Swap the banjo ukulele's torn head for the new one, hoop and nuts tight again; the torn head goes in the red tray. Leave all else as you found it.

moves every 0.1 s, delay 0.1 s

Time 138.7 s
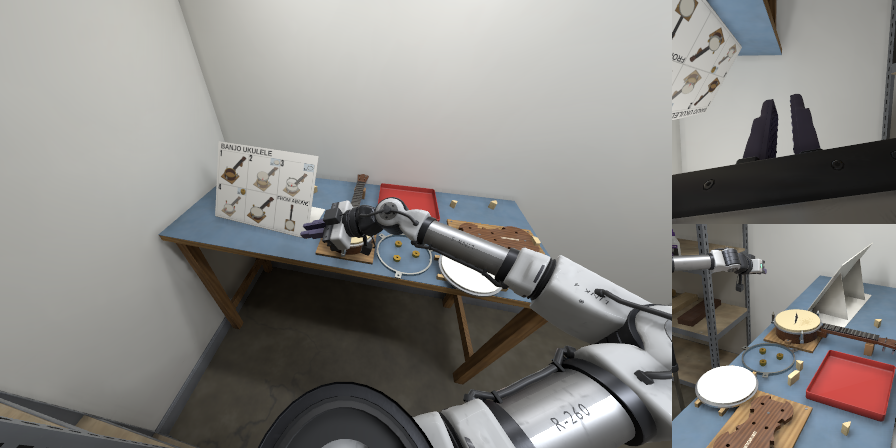C541 R480597357413539531474516405014e589566270

R505482529468536536500
R514491529468536535500
R523500528468535533500
R529510524468534531500
R533518519470534529500
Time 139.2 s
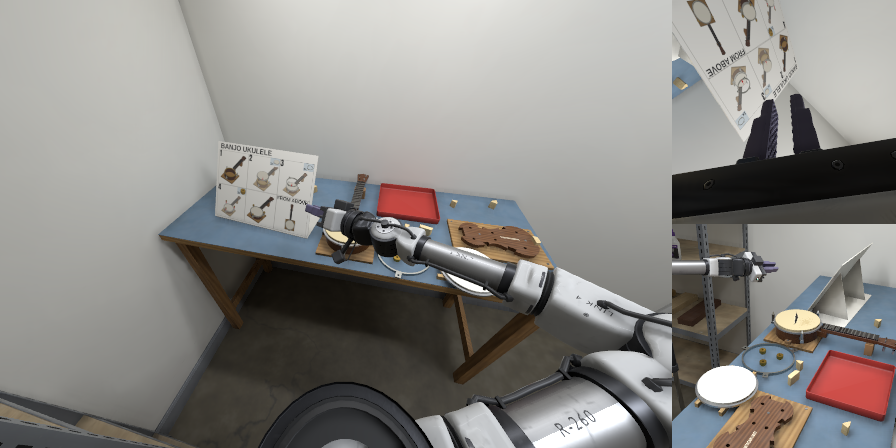C541 R486591371429517568438441449014e589566267

R536525514471533526500
R537530508474531523500
R536532501476530520500e501498496
R533532496478528517500e500496498
R530531492481525514500e500496498
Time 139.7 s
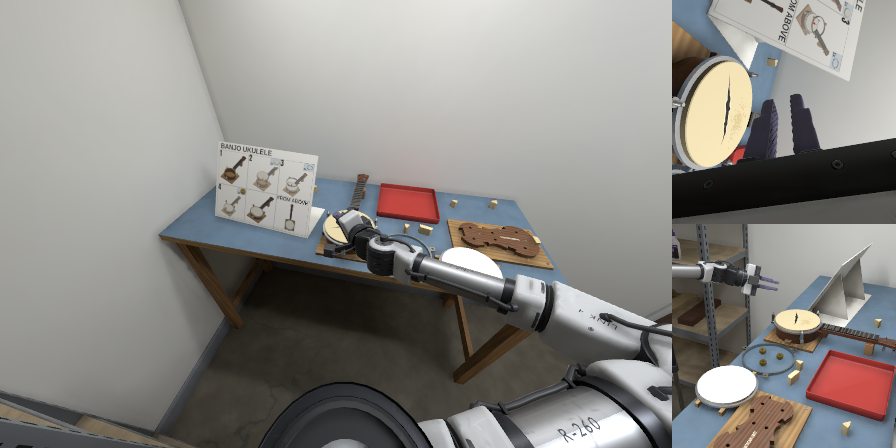C541 R504605376464530588463408517014e590567264

R526528491484521511500e500498499
R522524490487518508500e500498499
R518519490490515506500e500498499
R513515491492511505500
R508508495495507503500
